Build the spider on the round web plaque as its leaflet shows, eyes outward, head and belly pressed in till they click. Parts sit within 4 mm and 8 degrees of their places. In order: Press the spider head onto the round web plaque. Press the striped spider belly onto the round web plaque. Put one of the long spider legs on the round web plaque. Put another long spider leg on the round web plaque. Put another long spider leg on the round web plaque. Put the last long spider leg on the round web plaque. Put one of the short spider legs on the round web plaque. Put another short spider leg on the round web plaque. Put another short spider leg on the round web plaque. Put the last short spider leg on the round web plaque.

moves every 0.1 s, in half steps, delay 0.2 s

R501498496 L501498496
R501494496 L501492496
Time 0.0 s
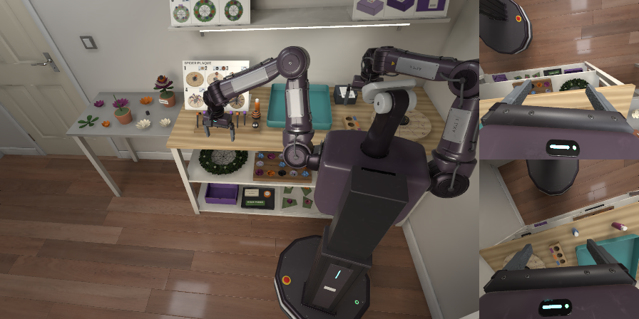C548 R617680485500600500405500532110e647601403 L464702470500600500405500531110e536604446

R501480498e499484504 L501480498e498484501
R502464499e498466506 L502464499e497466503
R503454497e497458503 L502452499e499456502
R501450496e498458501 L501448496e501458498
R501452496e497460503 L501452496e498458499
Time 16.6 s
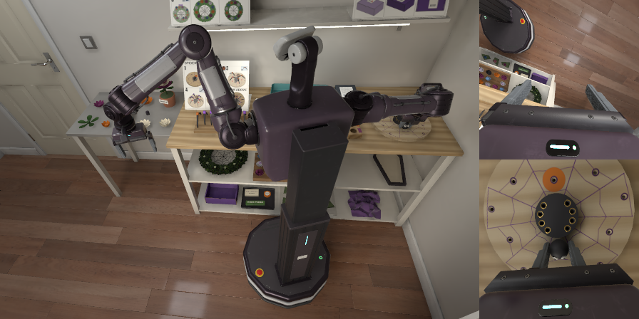C548 R708752527502596529600501492036e668655450 L389681431500600500402500479110e462584447

hold
hold
R499496498
R499498498500500500512
hold
hold
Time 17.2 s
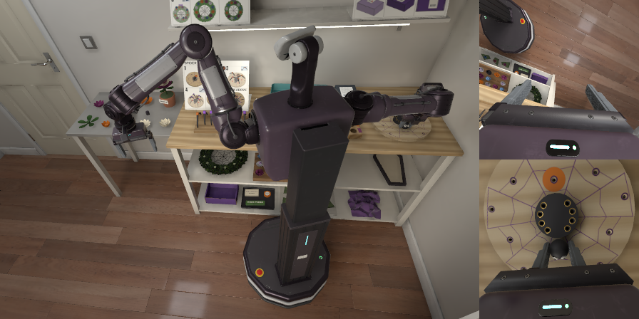C548 R708752527501596529600501492036e668655451 L389681430500600500402500479110e462583446

hold
hold
hold
hold
hold
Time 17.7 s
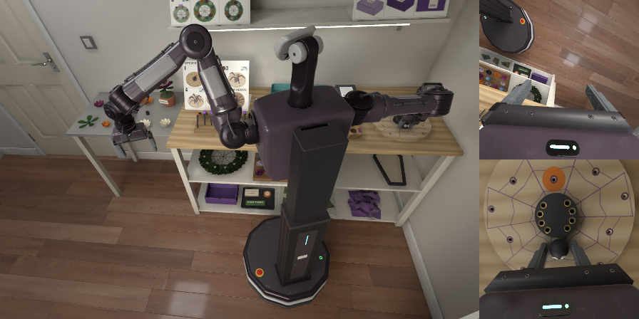C548 R708753527501596529600501492048e668655451 L389681430500600500402500479110e462583447

R499482498
R499466498
R499454498
R494442500
R472430503
R444426508500500500521
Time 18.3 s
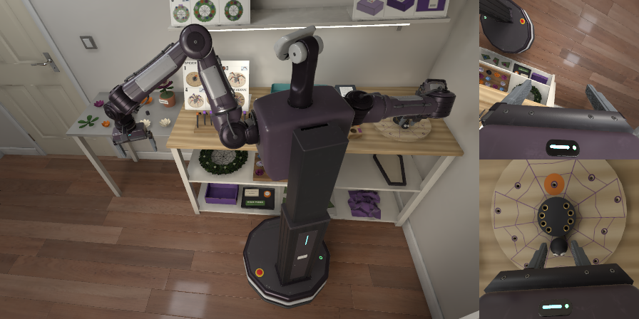C548 R708745527502596529600501492048e668655447 L389681430500600500402500479110e462583447

R412448514
R385474521502500501500
R374492525
R372498524502500501500e499506502
R372500522502500501500e500508508
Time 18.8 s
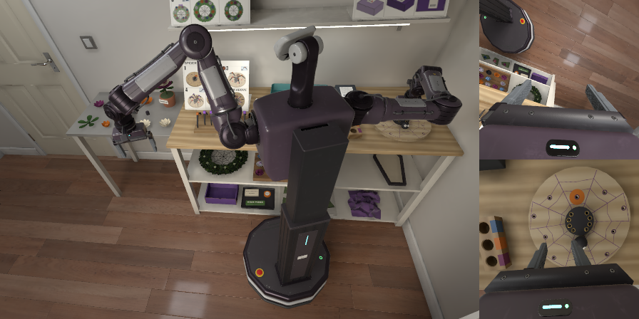C548 R686732532502595530600500492051e668655440 L388681430500600500402500479110e462583447

R372496522504500501500e500500523
R372496522504500501500e501492537
R372498522e499490551
R372500524502500499500
R374498525504500499500
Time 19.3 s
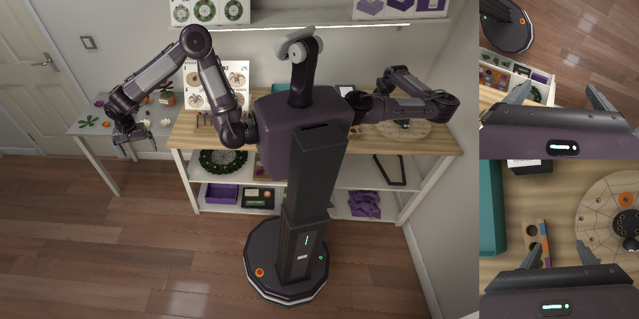C548 R651732538502595532600500492069e668655448 L389681430500600500402500479110e462584446

R375500521504500501500
R374496523504500501500
R374496523
R374498523502500501500e448472612
R374498525504500501500
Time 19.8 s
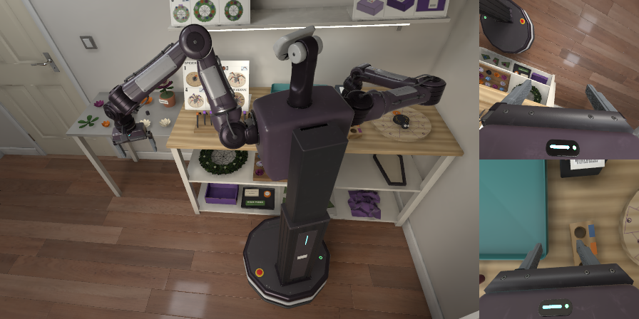C548 R616732546503594535600500491069e663649472 L388681430500600500402500479110e462583447

R376496525504500499500
R375498521504500499500
R374498523504500501500e401488594
R374498523504500501500e394488582
R376498523e386492571
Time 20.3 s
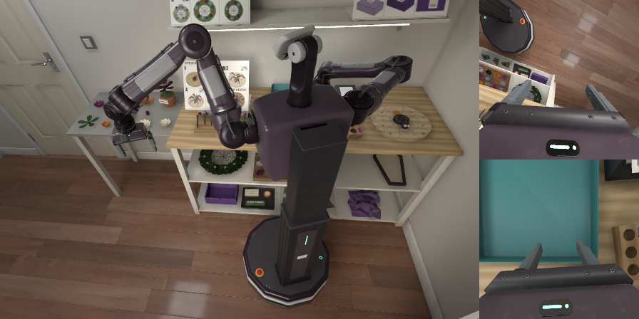C548 R581732552503593538600500491069e640644501 L388681430500600500402500479110e462583447

R374498523502500501500
R374498523504500501500
R377498521
R377496521504500501500
R376496523504500499500
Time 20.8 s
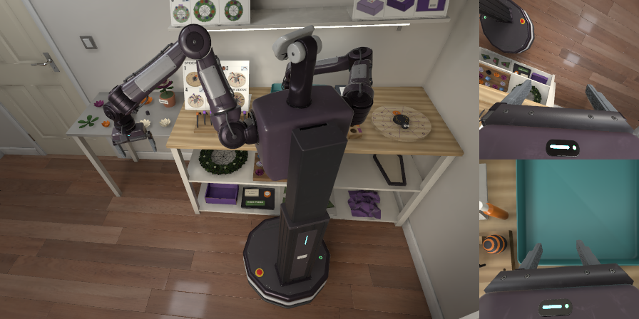C548 R546732559504592540600500491069e608644517 L388682430500600500402500479110e462583446

R378500522
R389508520
R404518518
R441524511
R476522506
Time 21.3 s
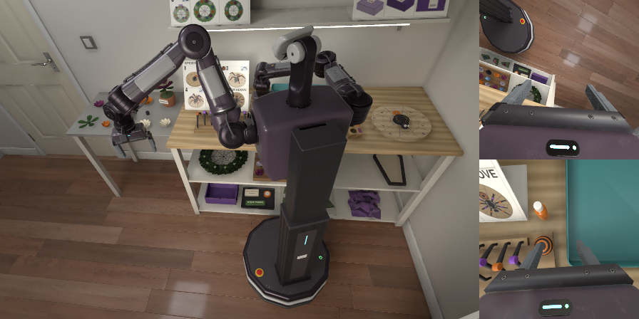C548 R512733566505591541600499491069e574649516 L388682430500600500402500479110e462583446

R497514503
hold
hold
R502498499502500501500
hold
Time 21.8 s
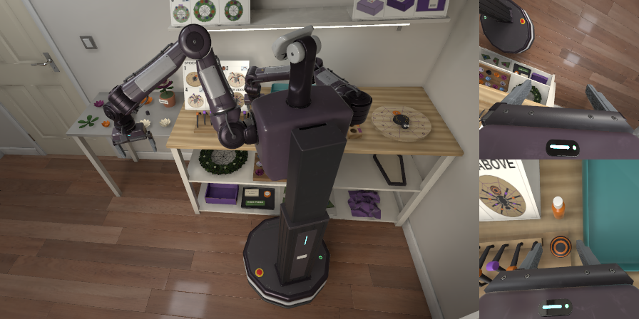C548 R506737567504591542600500491069e570651514 L388681430500600500402500479110e462583447

hold
hold
hold
R505498497
R507498496
R507498498
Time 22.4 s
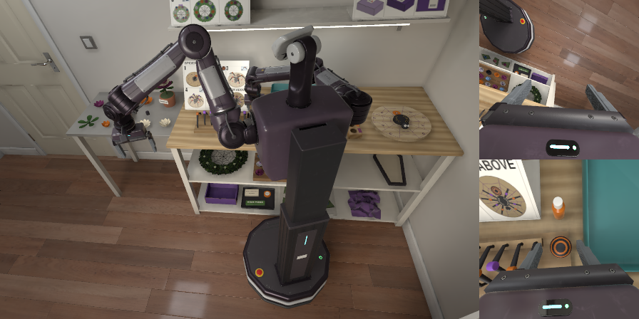C548 R506737567504591542600500491069e570651514 L388681430500600500402500479110e462583446

hold
hold
hold
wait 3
R503512497
R502528499
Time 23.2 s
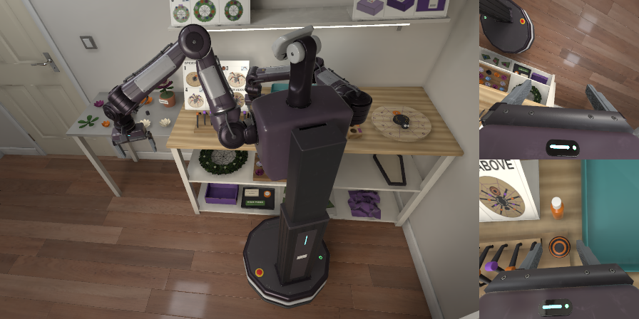C548 R507737567504591542600500491069e571651515 L388681430500600500402500479110e462583446

R502544499
R502550499
R502544499
R502532499e489514493
R502516499
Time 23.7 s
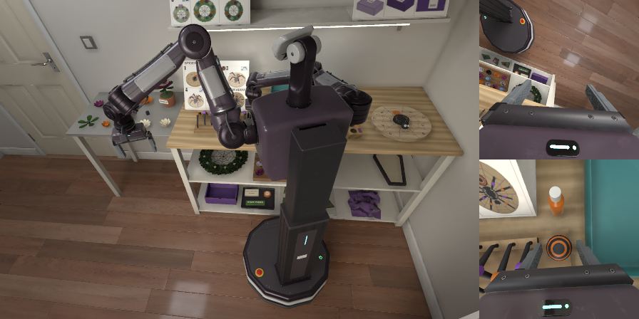C548 R507748567504591542600500491069e569658514 L388681430500600500402500479110e462583446

R502504499
hold
R503498497499500502460
R503498497499500502460
R502498499500500500460
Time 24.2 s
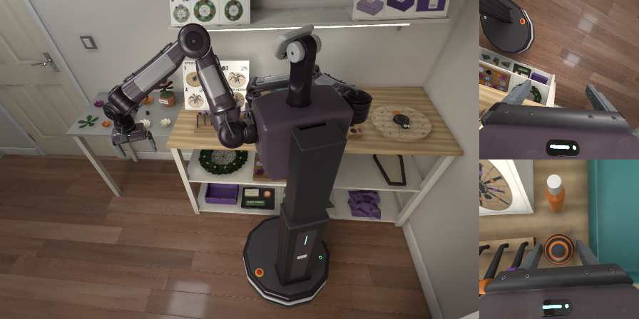C548 R507751567504591542600500491069e568658513 L388682430500600500402500479110e462583447

R502498499
hold
R502498499500500500460
R502498499500500500490
R503498497500500500490
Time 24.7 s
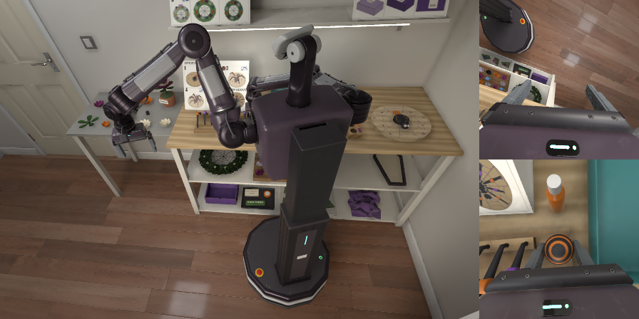C548 R507751567504591542600500491054e568658513 L388681430500600500402500479110e462583447

R503498497502500501490
hold
hold
hold
R502498499
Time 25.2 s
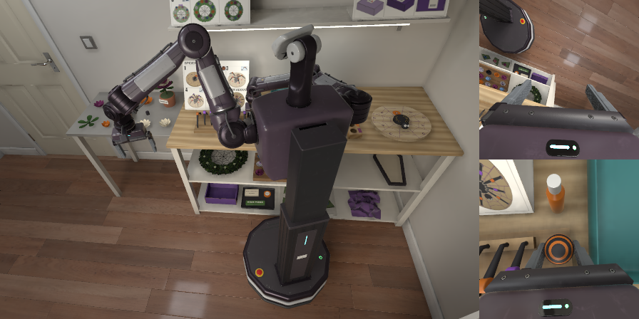C548 R507751567504590543600500491054e568658513 L388681430500600500402500479110e462583447

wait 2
R502484499
R502466499
R504444499
R513428497
R549424496
R588434494498500499500
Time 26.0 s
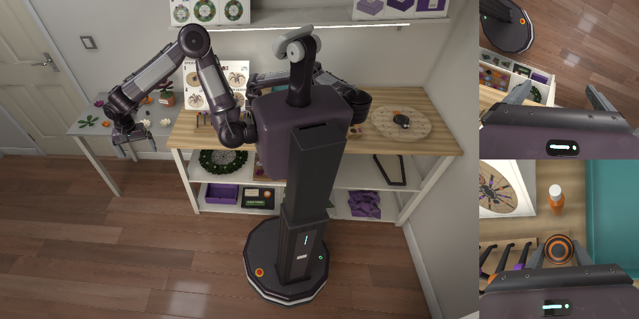C548 R507742567504590543600500491054e571652515 L388682430500600500402500479110e462583447

R615460495
R629486497e619480504
R632498495e617482494
R630500493
R630498493
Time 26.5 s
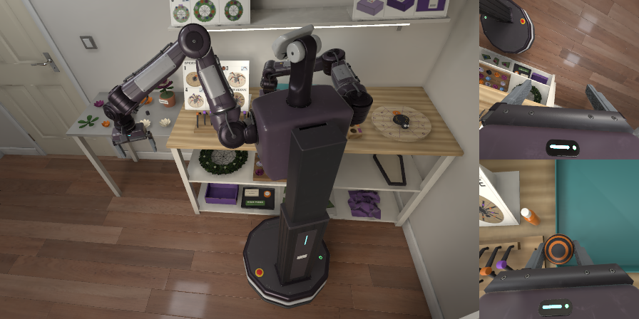C548 R534731567504590542600500491054e602644517 L388681430500600500402500479110e462583446

R630498495
R630500495
R632500495
R632500495e600502433
R630500495e592504427
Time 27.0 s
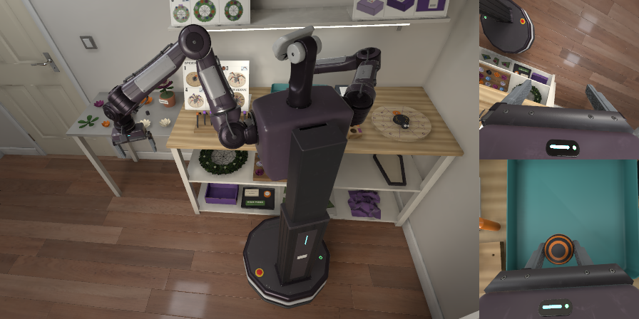C548 R569731565504591542600500491054e634644506 L388681430500600500402500479110e462583446

R628500492e583510421
R628498494e570510421
R628498494e561510419
R628498494502500501500
R630500495
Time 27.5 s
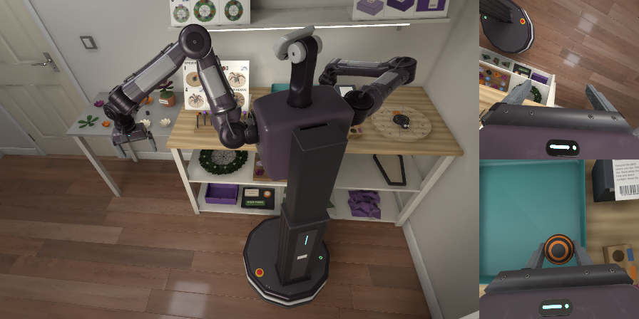C548 R605731564504591542600500491054e656646484 L388681430500600500402500479110e462584446

R628500494
R628498494
R628498494
R628498494
R628498494
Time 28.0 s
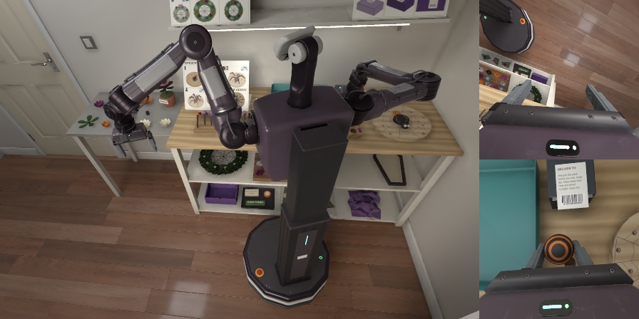C548 R641731563503590543600501491054e665651464 L388681430500600500402500479110e462584446

R628498494
R628498494
R626498494501500498500
R626498494
R625502496
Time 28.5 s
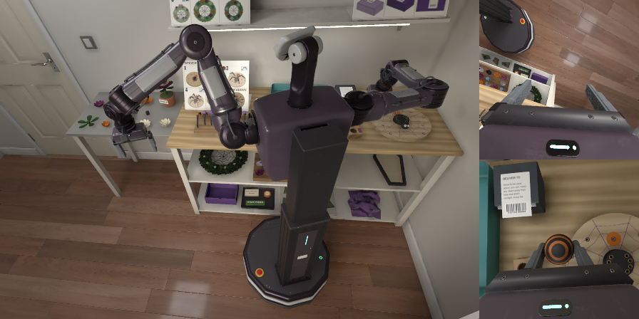C548 R677731562503590543600501491054e667652460 L389681430500600500402500479110e462584446

R621510495
R600532495e479496563
R573550497
R540546498
R512538495
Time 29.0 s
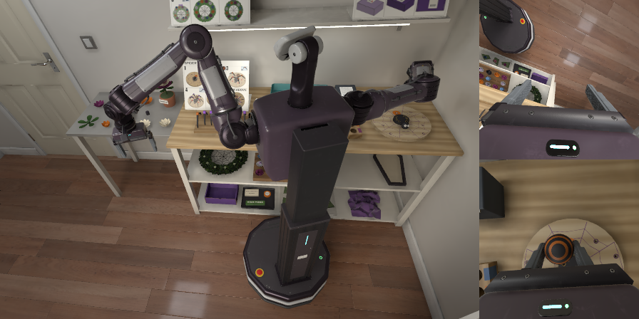C548 R708737561503590543600501492054e662652474 L389681430500600500402500479110e462583447

R499518496
hold
R497498497500500500500
hold
hold
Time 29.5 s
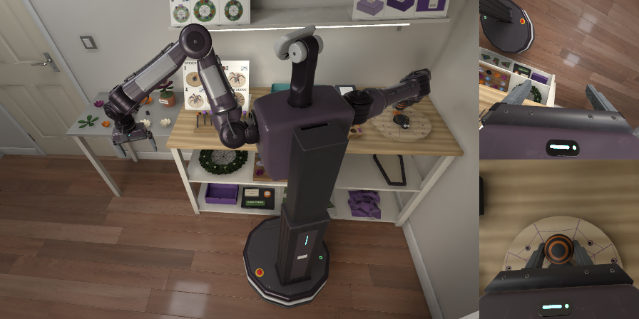C548 R711744561504590543600500491054e661654476 L389681430500600500402500479110e462583446

hold
R499496496
hold
hold
hold
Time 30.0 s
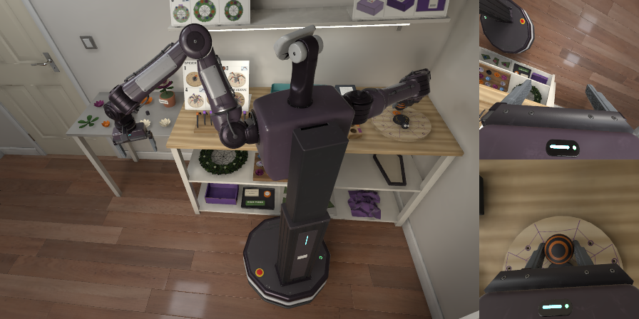C548 R711744561504590543600500492054e661654476 L389681430500600500402500479110e462583447

hold
hold
R496496499
R494496498
R495496497
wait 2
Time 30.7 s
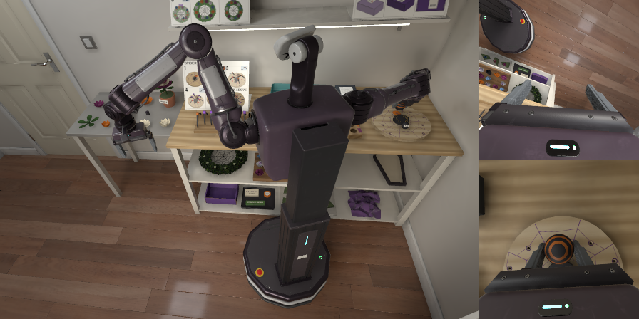C548 R711744561504590543600500492054e661654476 L389681430500600500402500479110e462583447

hold
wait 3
R499504498
R497512497
R499514498
R499514498
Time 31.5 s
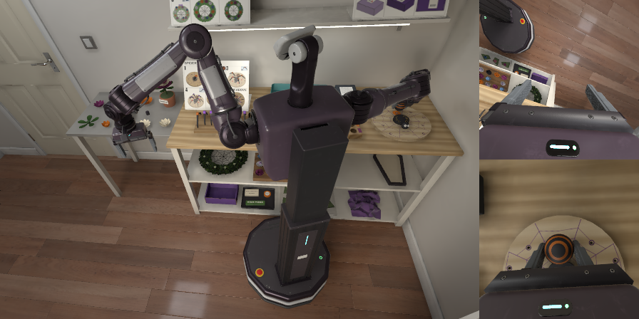C548 R711746561503590542600500492054e661654476 L389681430500600500402500479110e462583447

R499514498
R499514498
R499514498
R496514499
R498512499
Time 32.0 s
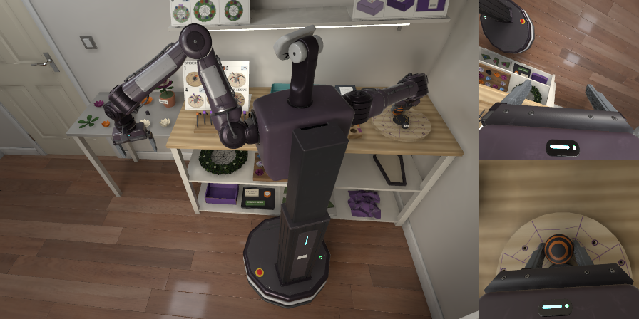C548 R711750561503590543600500492054e660656478 L389681430500600500402500479110e462583447

R499512498
R499514498
hold
hold
hold
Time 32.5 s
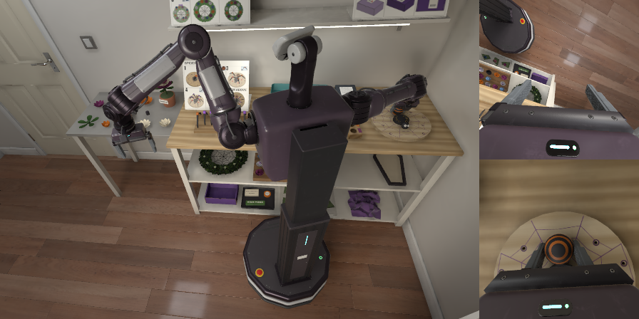C548 R711751561504590543600500491054e659657478 L388682430500600500402500479110e462583447

R498504499
R498496499
R498494499
hold
hold
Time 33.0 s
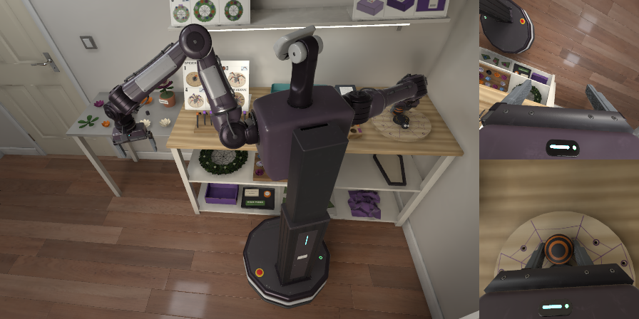C548 R711751561504590543600500492054e660657478 L389681431500600500402500479110e462583447

hold
R499496498
R499498498502500501512
hold
hold
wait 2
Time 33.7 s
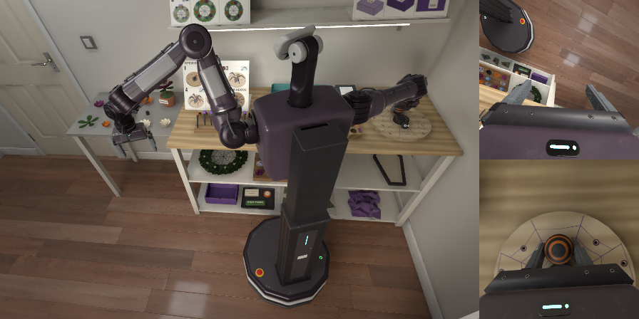C548 R711751561503590543600500492054e660657478 L388681430500600500402500479110e462583446

hold
hold
hold
R499484498
R498468499
R499454498
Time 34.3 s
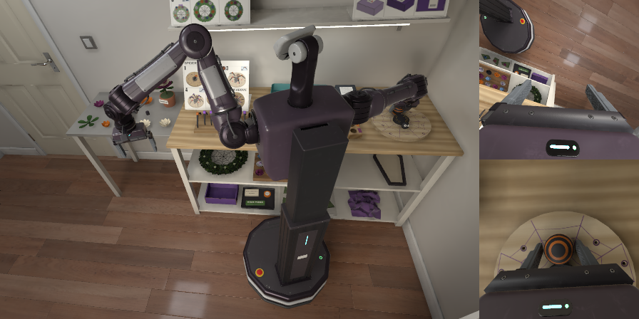C548 R711750561503590543600500492066e660656478 L389681430500600500402500479110e462583447

R497444497
R492424498
R481412501500500500460
R447422511498502501500
R410442520498504501500
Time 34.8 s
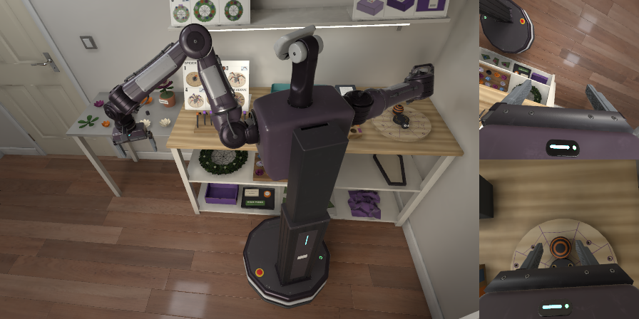C548 R709733561504590543600500491066e663651472 L389681430500600500402500479110e462583447

R388466526496508501500
R381486529495512503500
R376496530495514503500
R377500528495516503500
R379498528495518503500e483484541 Le501500498
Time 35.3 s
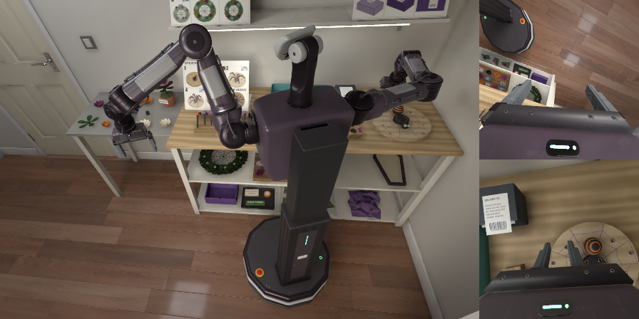C548 R680725569506592540598501482026e664649469 L388681430500600500402500479110e462583447

R381498527495518503500e476480552
R381496529495520503500e468478560
R380500524495520503500
R379496528495520503500
R379498526495520503500
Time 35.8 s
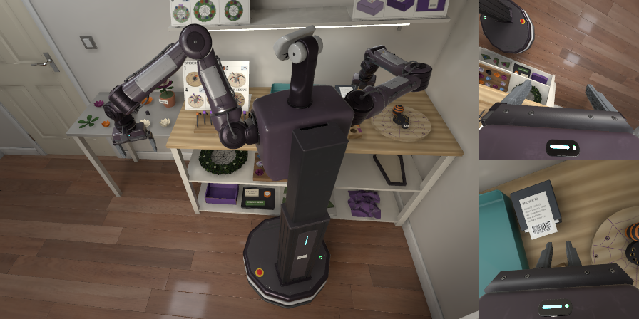C548 R647725577511593534594502465026e657645483 L389681430500600500402500479110e462583446

R381500527496520501500
R381498527496520501500
R381498527498520501500
R381498527498518501500e403492570
R381498527498518501500
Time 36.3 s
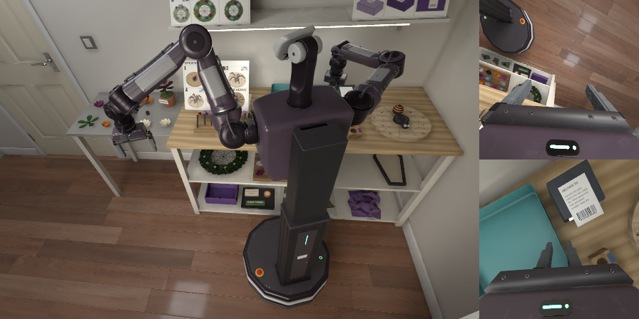C548 R614725585515595528585502447026e638643503 L388681430500600500402500479110e462583446

R383496527498516499500
R393498523498514499500
R406498521498512499500
R436498514
R463498507500504500500e446502509
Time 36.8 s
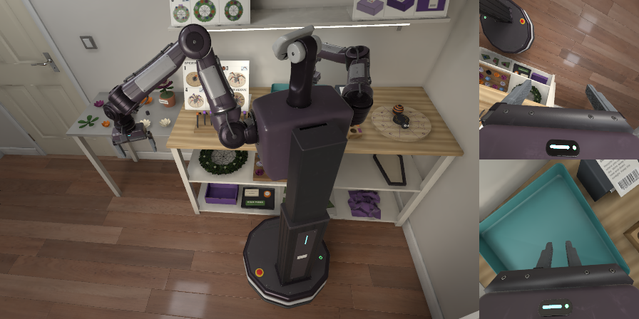C548 R583725593519596523576500435026e609643516 L388682430500600500402500479110e462583446

R487498501e470498504
R498498499e485496500
Re492500500
hold
hold
